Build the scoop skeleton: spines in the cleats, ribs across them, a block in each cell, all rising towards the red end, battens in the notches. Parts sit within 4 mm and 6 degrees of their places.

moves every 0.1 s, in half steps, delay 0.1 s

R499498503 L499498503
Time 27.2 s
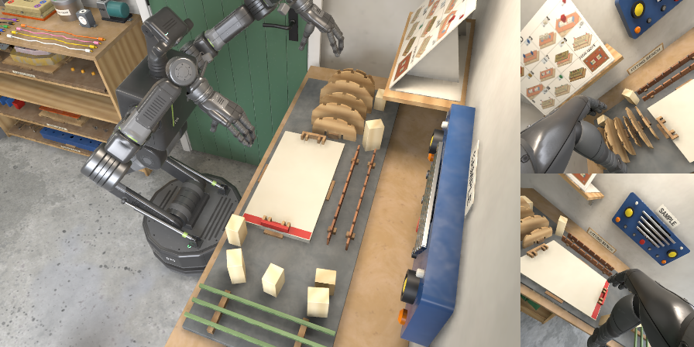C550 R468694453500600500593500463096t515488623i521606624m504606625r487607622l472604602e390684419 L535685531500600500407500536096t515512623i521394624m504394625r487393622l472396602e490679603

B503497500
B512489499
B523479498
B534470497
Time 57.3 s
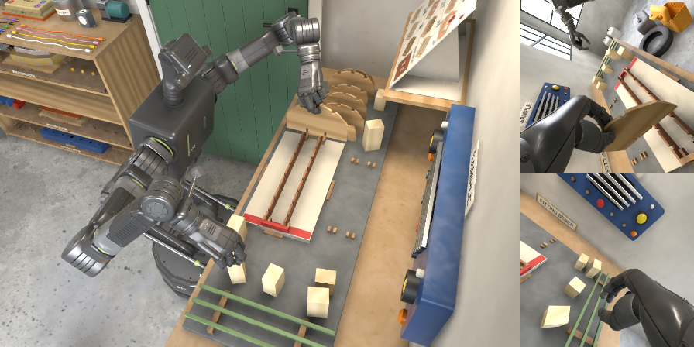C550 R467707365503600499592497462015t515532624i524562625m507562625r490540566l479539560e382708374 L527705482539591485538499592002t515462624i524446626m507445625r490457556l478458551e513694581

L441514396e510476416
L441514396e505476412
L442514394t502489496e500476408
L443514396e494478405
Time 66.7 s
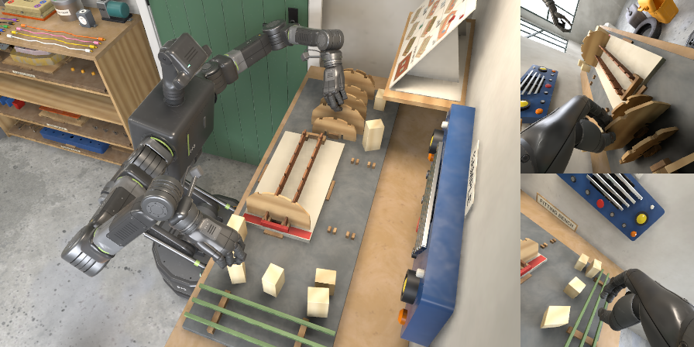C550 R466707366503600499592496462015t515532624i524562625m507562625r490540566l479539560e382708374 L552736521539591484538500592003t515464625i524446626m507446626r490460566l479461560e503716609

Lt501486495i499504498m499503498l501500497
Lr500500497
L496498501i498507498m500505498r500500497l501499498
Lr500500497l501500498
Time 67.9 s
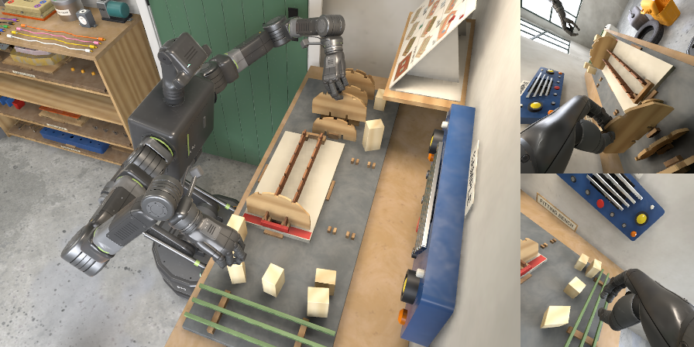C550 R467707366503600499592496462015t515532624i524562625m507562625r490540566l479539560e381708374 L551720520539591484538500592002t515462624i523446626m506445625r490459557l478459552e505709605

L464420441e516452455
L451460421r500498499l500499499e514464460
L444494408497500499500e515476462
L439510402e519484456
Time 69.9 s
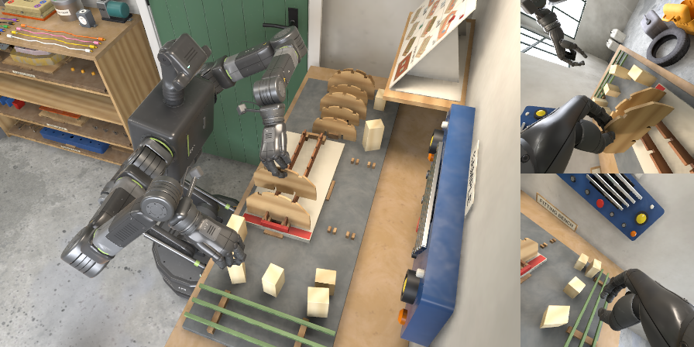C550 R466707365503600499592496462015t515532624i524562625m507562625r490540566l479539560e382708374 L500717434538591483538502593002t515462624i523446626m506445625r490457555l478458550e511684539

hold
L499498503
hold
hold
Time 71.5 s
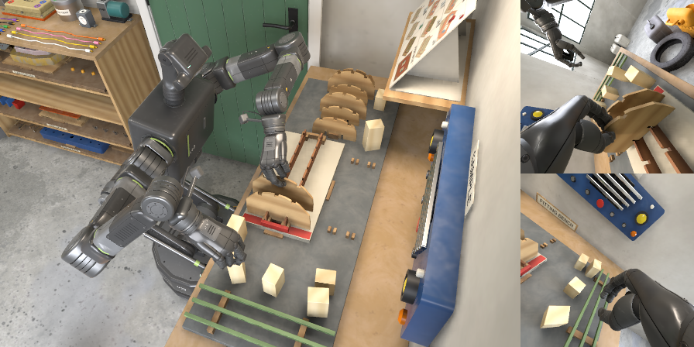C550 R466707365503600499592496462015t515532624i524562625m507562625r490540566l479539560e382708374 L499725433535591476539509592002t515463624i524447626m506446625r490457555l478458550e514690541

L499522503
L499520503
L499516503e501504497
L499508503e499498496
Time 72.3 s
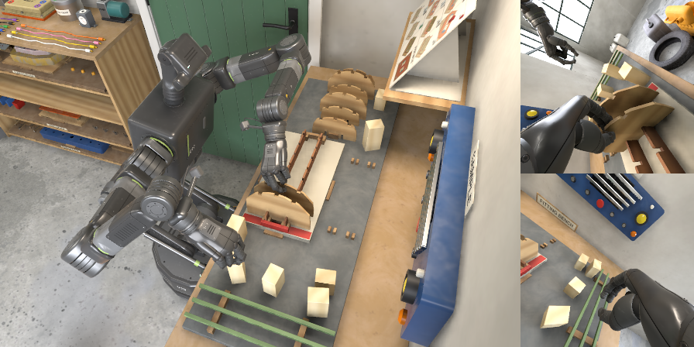C550 R466707366503600499592496462015t515532624i524562625m507562625r490540566l479539560e382708374 L499731433535591476539509592002t515463624i524447626m506446625r490457555l478458550e515692541

L499498503t501494499i499503499m500503499
L499496503t500501500i500500501m500500501
Li500499500m500499500
L499496503t500501499i500499499m500498499
L499494503t500502499i500498499m500498499
L499490503t500502500i500497500m500497500
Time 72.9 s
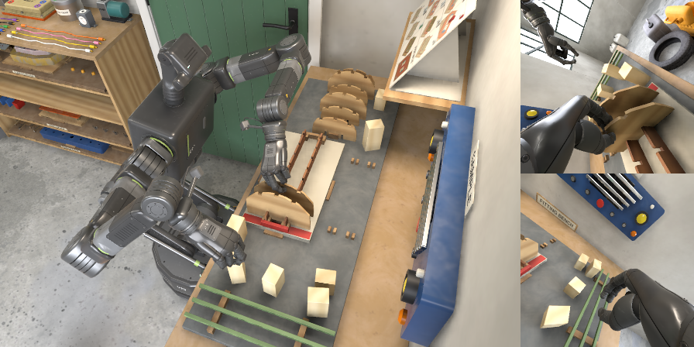C550 R466707365503600499592496462015t515532624i524562625m507562625r490540566l479539560e382708374 L499731433535591476539509592005t515465624i524445626m506444625r490457555l478458550e515692541

L500470504t500505500i500493500m500494500r500502504l501502503
L503452512t500503500i500495500m500496500r500501503l500501503
L516446539t500503500i500495500m500496500r500502506l501502505
L534454568502500499500l500501503e505494561
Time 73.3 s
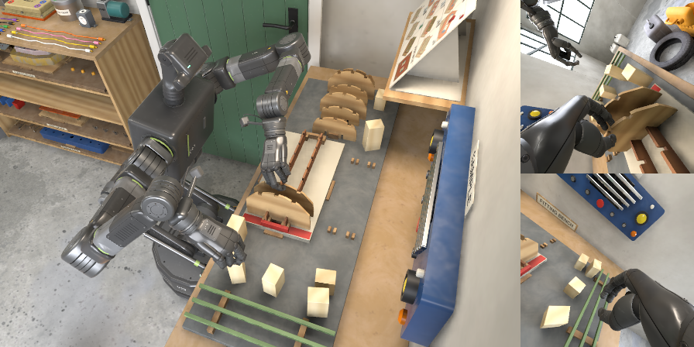C550 R466707365503600499592496462015t515532624i524562625m507562625r490540566l479539560e382708374 L500726434535591476539509592014t514468624i524439625m506439625r490458558l478459553e515691542

L546472594l501502503e509506587
L552490604502500499500r500500502l501501503e508516596
L554502608r500500502e506528597
L553502606502500499500r500500502e500528597
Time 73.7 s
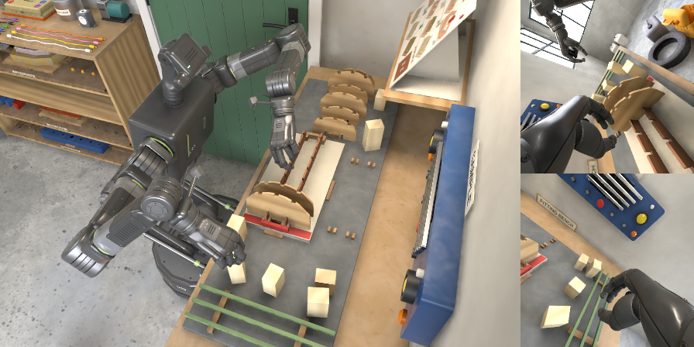C550 R466707366503600499592497462015t515532624i524562625m507562625r490540566l479539560e382708374 L508721449535591477539508592018t515470624i524437626m506437625r490459562l479461557e516691558

L551504607504500499500r500500502l500500501
L551502607r500500502l500500501
L551506607
L556504607502498499500
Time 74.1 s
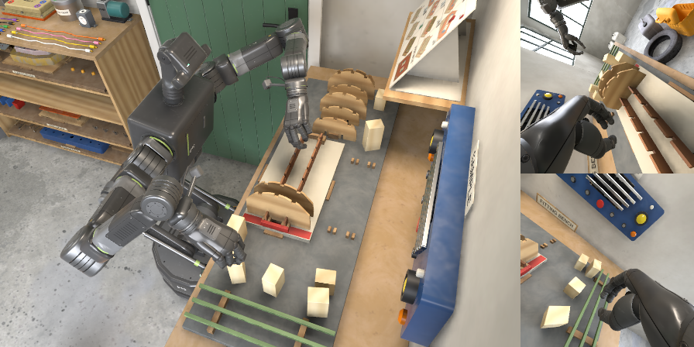C550 R466707366503600499592496462015t515532624i524562625m507562625r490540566l479539560e381708374 L519722470536591478539507592018t515470624i524437626m506437625r490459565l479461559e516698577

L553504606e474528580
L553502606504500499500e470524575
L551502607504500499500e467522569
L553502606
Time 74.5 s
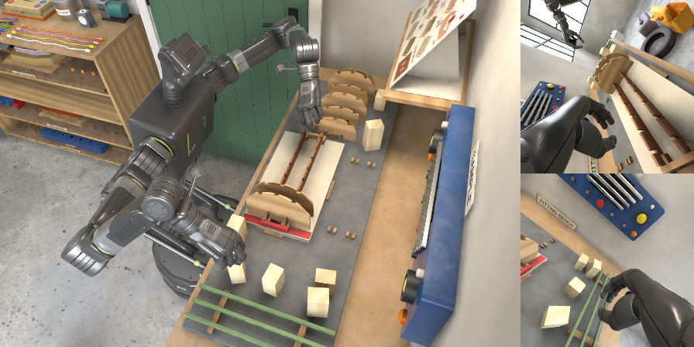C550 R467707366503600499592497462015t515532624i524562625m507562625r490540566l479539560e381708374 L530723490537591479539506592018t515470624i524437626m506437625r490459566l479461559e511704593

L553502606
L553502606502500499500
L553504606504498499500
L553504606e470510538
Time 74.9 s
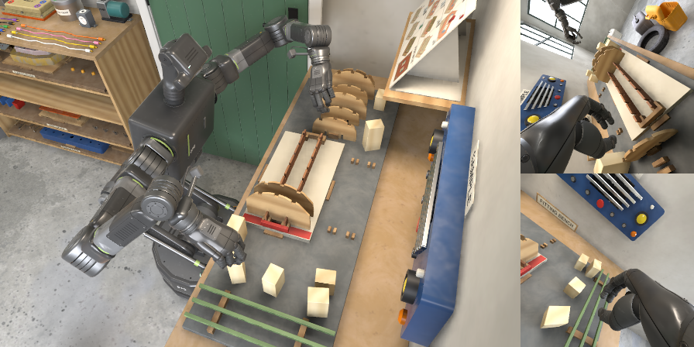C550 R467707366503600499592496462015t515532624i524562625m507562625r490540566l479539560e382708374 L541724511537591480539504592018t515470624i524437626m506437625r490459566l479461559e505710605

L553502606504500499500
L551502607504500499500
L551504605
L552504604
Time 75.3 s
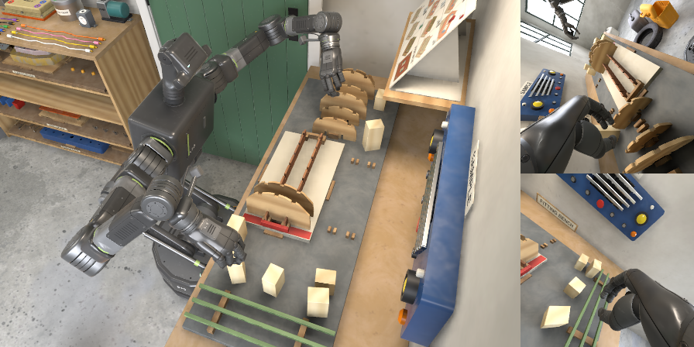C550 R466707366503600499592496462015t515532624i524562625m507562625r490540566l479539560e381708374 L552724531538591482539502592018t515470624i524437626m506437625r490459566l479461559e499713612

L553502606502498499500
L553502606504498499500
L550502603e500496500
L546504594504500499500e501490497
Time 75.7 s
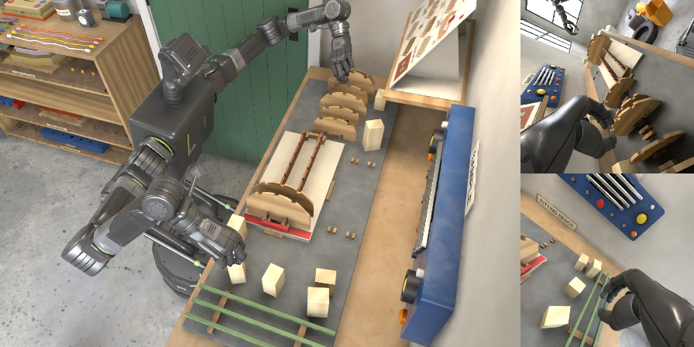C550 R467707366503600499592496462015t515532624i524562625m507562625r490540566l479539560e382708374 L563726552538591483538501592018t515470624i524437626m506437625r490459566l479461559e497715615

L535508570
L522514545
L508512520
L501504508
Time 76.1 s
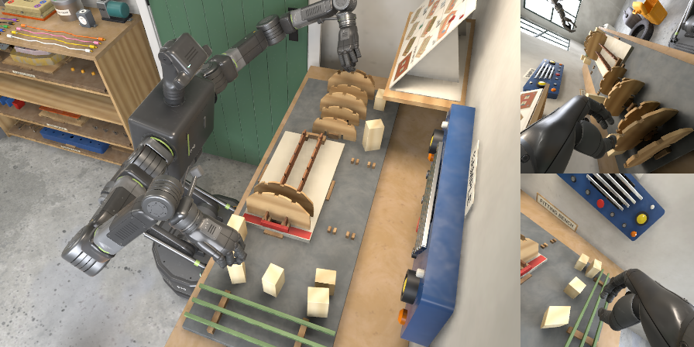C550 R467707366503600499592496462015t515532624i524562625m507562625r490540566l479539560e382708374 L570728566539591484538500592018t515470624i524437626m506437625r490459566l479461559e498714614

hold
hold
hold
hold
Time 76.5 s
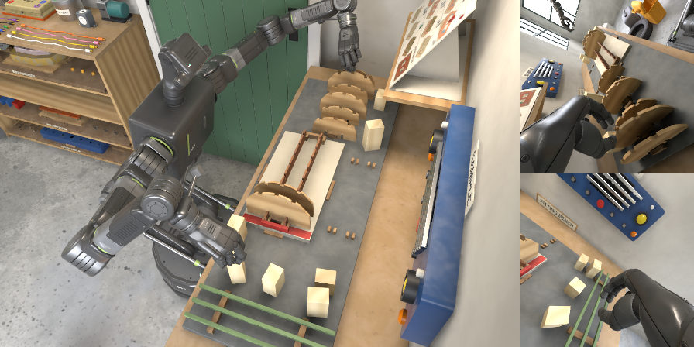C550 R467707366503600499592496462015t515532624i524562625m507562625r490540566l479539560e382708374 L571728567539591484538500592018t515470624i524437626m506437625r490459566l479461559e498714614

hold
L497498499
hold
L497498499
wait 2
L498516501
L498536501t500498500i500503500m501502500
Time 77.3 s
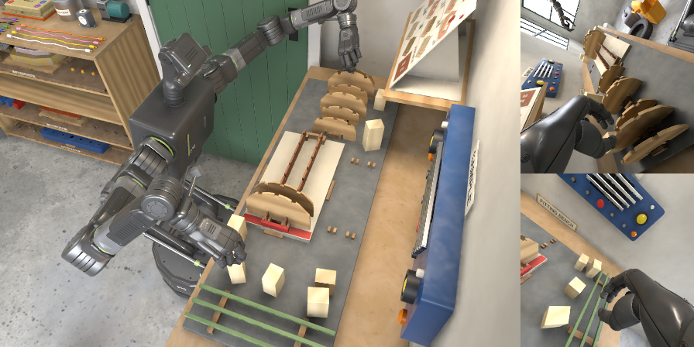C550 R467707366503600499592496462015t515532624i524562625m507562625r490540566l479539560e382708374 L571729567539591484538500593018t515470624i524437626m506437625r490459566l479461559e498714614

L498546501t501498500i499502500m500501500
L501540502t501494499i499504499m500503499r500500498l500499499
L500524500t500501500i500501500m500500501r500501500l500499500
L498510501t500498499i500502499m500502499
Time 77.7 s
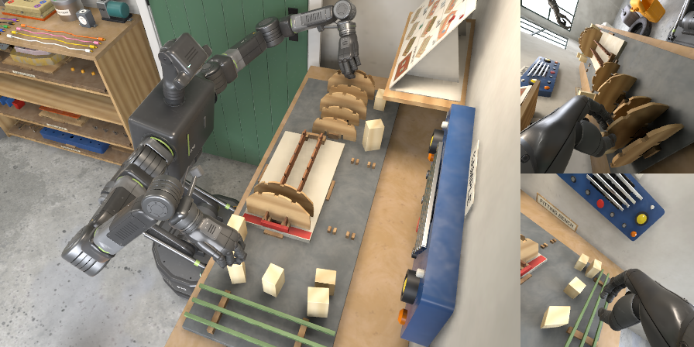C550 R467707366503600499592496462015t515532624i524562625m507562625r490540566l479539560e382708374 L571737567539591484538500592012t515466624i523440625m506439625r490459565l479461559e496717616

Lt500501501i500499500m500501500r500500501
Lt500499500i500501500
Lt500495499i500502499m500502499r500499498l501500499
Lt500497500i500503500m500504500r500500501l500501501
Lt500498501i500503501r500500501
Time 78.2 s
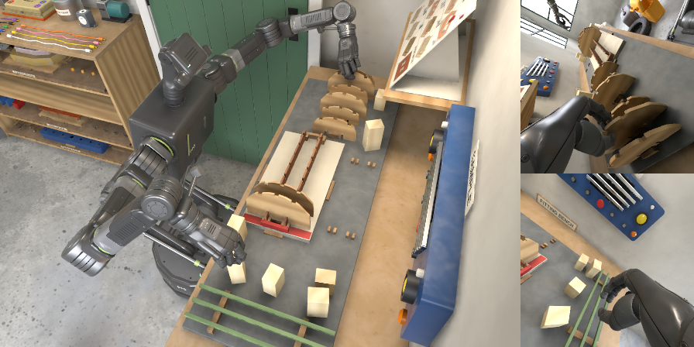C550 R467707366503600499592496462015t515532624i524562625m507562625r490540566l479539560e382708374 L571738567539591484538500593010t515465624i524441625m506440625r490460565l479460559e496717616

Lt500499501i500502501m500503501l500500501
Lt500497500i500505500m500504500
Lt500495500i500506500m500505500
Lt500498499i500501499m500500499
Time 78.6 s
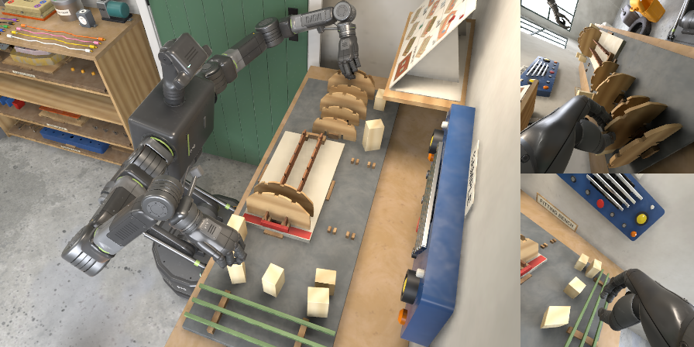C550 R467707366503600499592496462015t515532624i524562625m507562625r490540566l479539560e382708374 L571738567539591484538500593004t515464624i524444626m506444625r490460566l479461560e496717616

Lt501493497i499502498m500501498r500500499l500500499
Lt501489496i499503498m500503498r500500497l501500497
Lt501488496i499505498m500505498
Lt501490497r500500497l501500497
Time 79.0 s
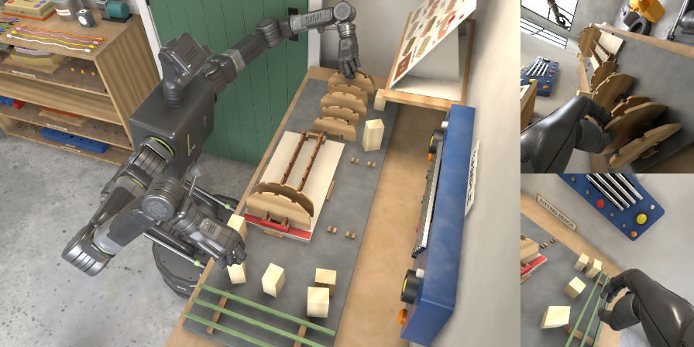C550 R467707366503600499592497462015t515532624i524562625m507562625r490540566l479539560e382708374 L571738567539591484538500593003t515462624i524445625m506445625r490460565l479461559e496717616

L498494501i498506498r500500497l501500497
L498478501r500500497
L498460501r500500497l500500498
L497444499
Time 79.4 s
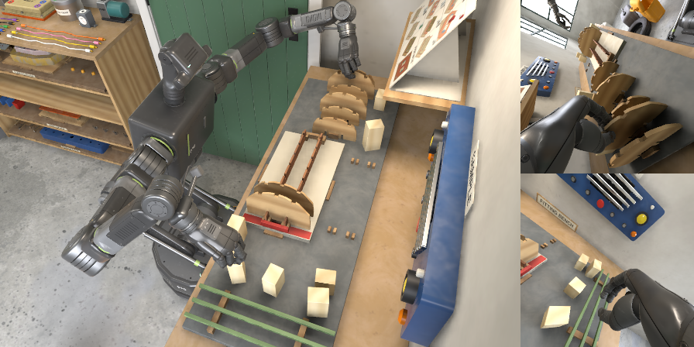C550 R467707366503600499592496462015t515532624i524562625m507562625r490540566l479539560e382708374 L571737567539591484538500593002t515462624i523445625m507445625r490460561l480461555e496717616

L497434497r500499497l500500498
L493418492
L487406479e519462477
L472414453498500501500m499505498r499499498l500499499e511464480
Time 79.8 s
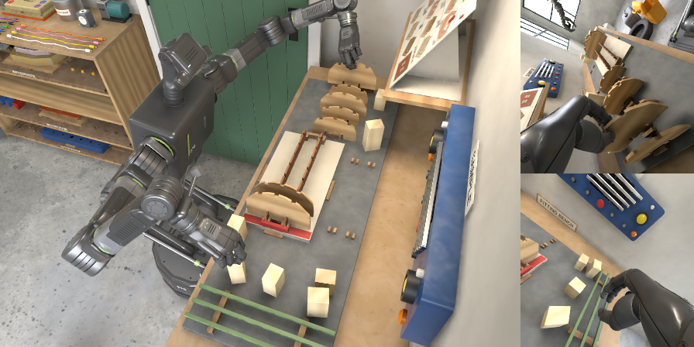C550 R467707366503600499592496462015t515532624i524562625m507562625r490540566l479539560e382708374 L571724567539591484538500592002t515462624i523445625m507445625r491459558l479461553e499713613

L458432426e507472486
L448450409
L445460401r500498499l500499499
L445472399
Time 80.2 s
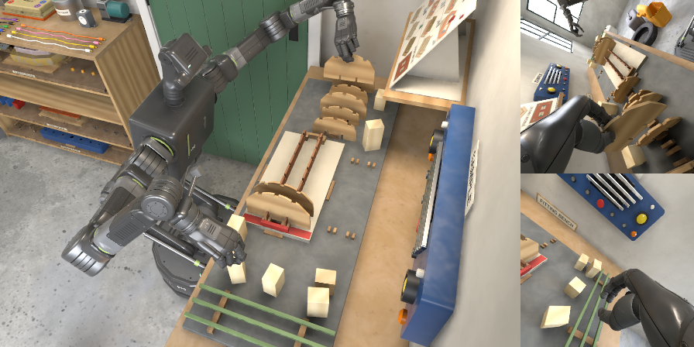C550 R466707366503600499592497462015t515532624i524562625m507562625r490540566l479539560e382708374 L564711554538591484538500593002t515462624i523445625m506445625r490458556l479460552e501708610

L444484398498502501500
L444498398e506492489
L444506398
L443508400497500499500
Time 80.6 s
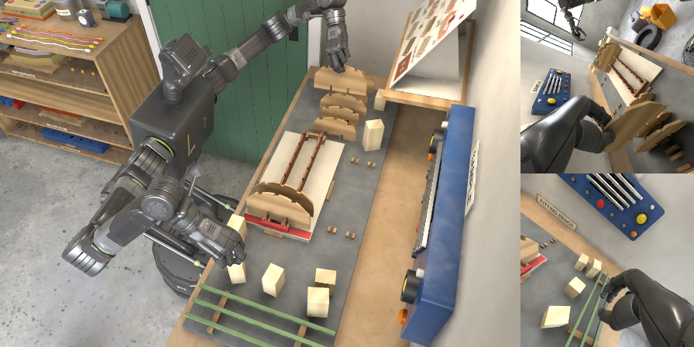C550 R467707366503600499592496462015t515532624i524562625m507562625r490540566l479539560e382708374 L553707534538591483538501592002t515462624i523445625m506445625r490457556l478459551e503706607

L442512398
L445510399496500501500e520488468
L445510399e522484463
L445508399e523480456
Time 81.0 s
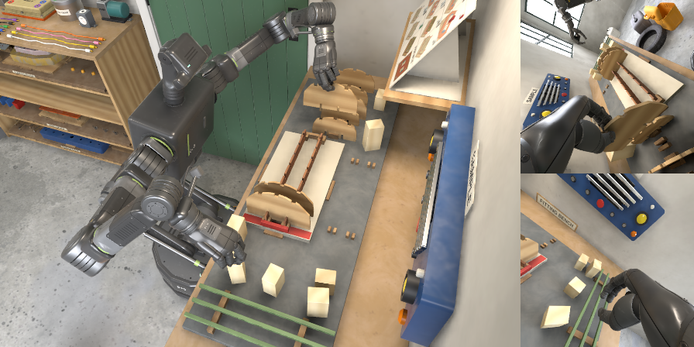C550 R467707366503600499592496462015t515532624i524562625m507562625r490540566l479539560e382708374 L542710514538591483538502592002t515462624i523445625m506445625r490457556l478459551e506704602

L445508399497502499500e525478449
L445510399e525478445
L443510402e525478438
L443510400498500501500e523474433
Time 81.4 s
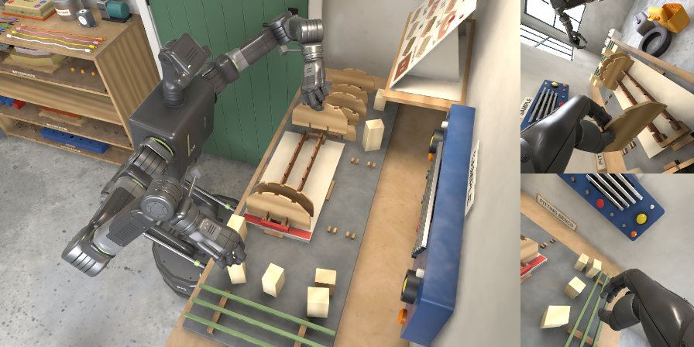C550 R466707366503600499592496462015t515532624i524562625m507562625r490540566l479539560e382708374 L531712494538591482539502592002t515462624i523445625m506445625r490457556l478459551e510700592

L445512399e520474427
L445508399e518474422
L445508399498502501500e513472415
L445506399e509472415
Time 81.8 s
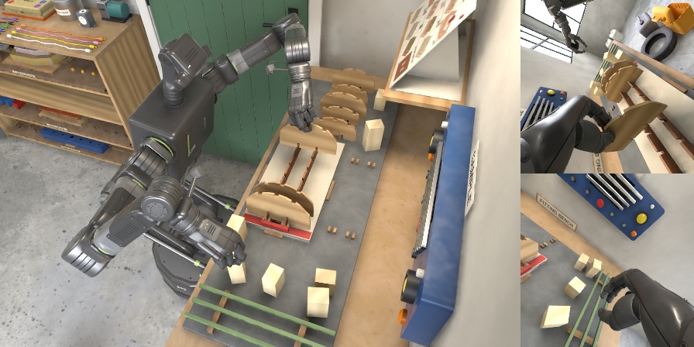C550 R467707365503600499592497462015t515532624i524562625m507562625r490540566l479539560e382708374 L520715473538591482539503592002t515462624i523445625m506445625r490457556l478459551e514694577

L443510402496500501500e504474408
L444508404e499476412
L450512412497500499500e495482413
L466518436e497492439
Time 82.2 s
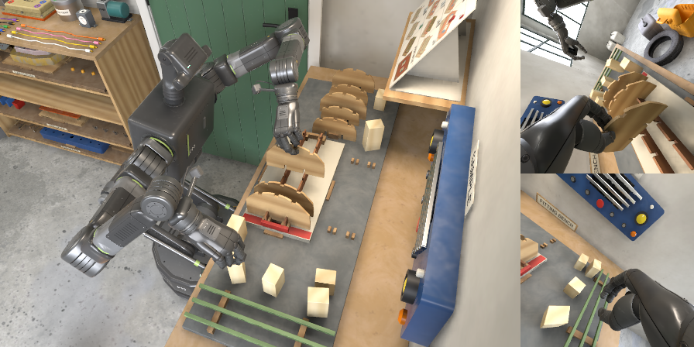C550 R466707365503600499592496462015t515532624i524562625m507562625r490540566l479539560e382708374 L509717453536591480539504592002t515462624i523445625m506445625r490457556l478459551e515689559

L480528465e501504465
L491520488e502506484
Le501504493
hold
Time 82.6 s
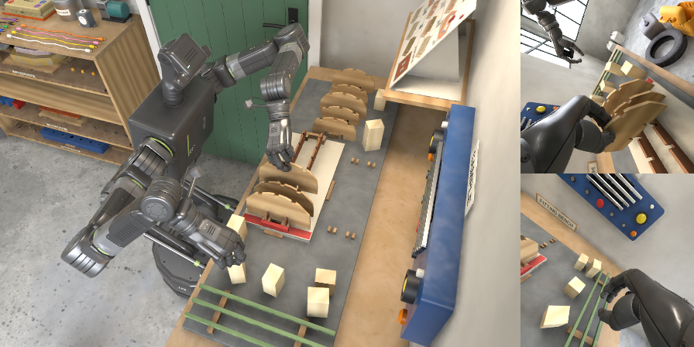C550 R466707365503600499592496462015t515532624i524562625m507562625r490540566l479539560e382708374 L504721444537591480539504592002t515462624i523445625m506445625r490457556l478459551e515688550

hold
hold
hold
hold
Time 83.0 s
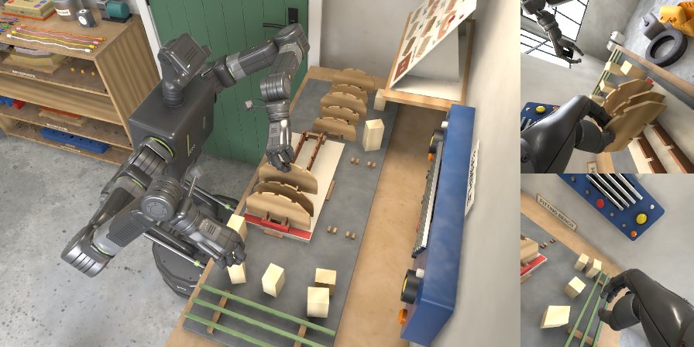C550 R466707365503600499592496462015t515532624i524562625m507562625r490540566l479539560e381708374 L504721444537591480539504592002t515462624i523445625m506445625r490457556l478459551e515688550

L500498506t500490497l500499500
hold
hold
hold
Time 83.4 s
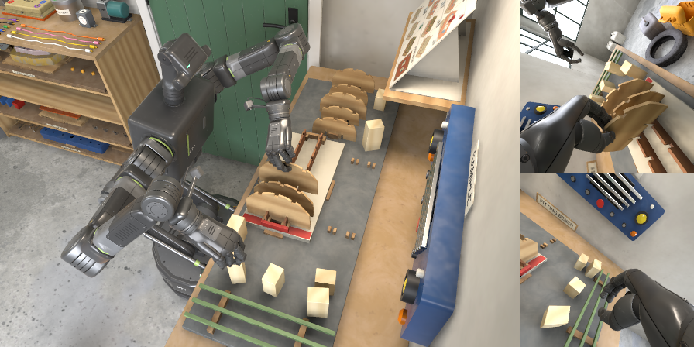C550 R466707366503600499592496462015t515532624i524562625m507562625r490540566l479539560e381708374 L504722444537591480539504592002t515462624i523445625m506445625r490457556l478458551e515688551

L497502503500502500500
L498508505502506499500
L498516505
L499522503
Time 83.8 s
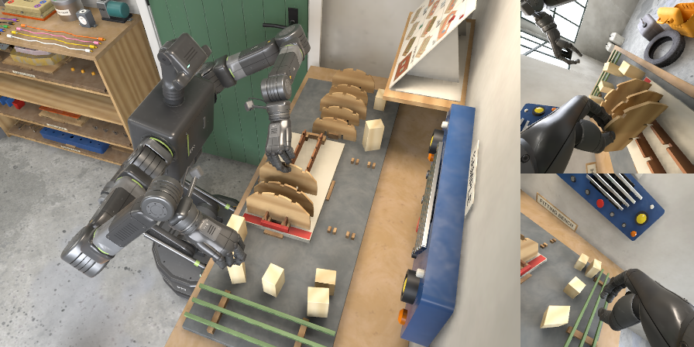C550 R466707365503600499592496462015t515532624i524562625m507562625r490540566l479539560e381708374 L504723444537591480541504591002t515462624i523445625m506445625r490457556l478458551e515689551

L499524503
L499522503
L499522503
L499522503
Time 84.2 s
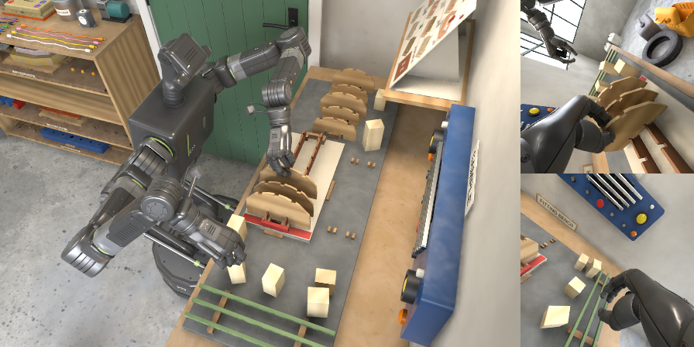C550 R466707365503600499592496462015t515532624i524562625m507562625r490540566l479539560e381708374 L504728444537591480542503591002t515462624i523445625m506445625r490457556l478458551e516691551

L499522503e503506501
L499520503e500500500
L499514503e500500500
L499508503e502504499
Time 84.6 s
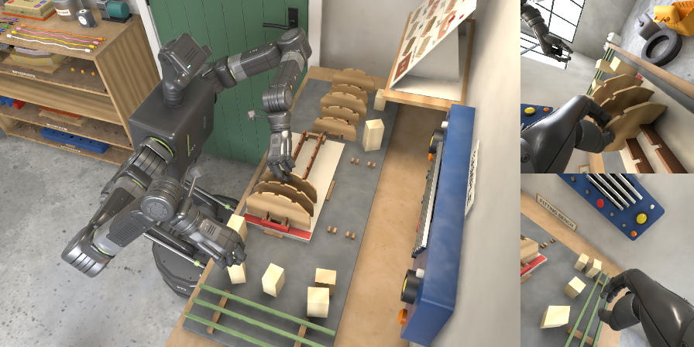C550 R466707365503600499592496462015t515532624i524562625m507562625r490540566l479539560e382708374 L504732444537591480542503591002t515462624i523445625m506445625r490457556l478458551e517693551

hold
hold
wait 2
Lt500493497i500504498m500504498
L499496503t500498499i500501499m500501499
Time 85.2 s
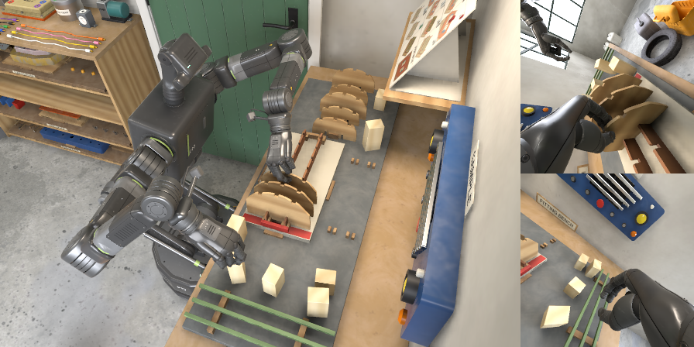C550 R466707365503600499592496462015t515532624i524562625m507562625r490540566l479539560e382708374 L504733444537591480542504591002t515462624i523445625m506445625r490457556l478458551e517693551

L499494503t500501500i500499500m500499500
Lt500501500i499498500m500498500
L497494503t500502500i500498500m500498500
L497490503t500502500i500498500m500498500
L499472503t500505500i500494500m500495500r500501501l500501501
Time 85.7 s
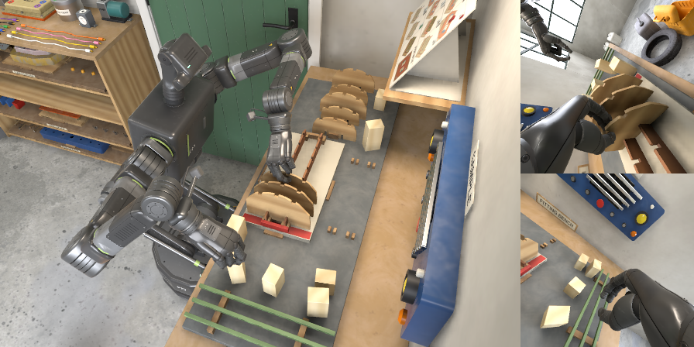C550 R466707365503600499592496462015t515532624i524562625m507562625r490540566l479539560e382708374 L504733444537591480542503591006t515464624i523443625m506443625r490457556l478458551e517693551

L502454506t500502500i500496500m500496500r500501502l500500503
L512442523t500503500i500496500m500495500r500502506l500501504
L523446547r500501504l501502506
L539464575502498499500t500502500r500501507e499500567
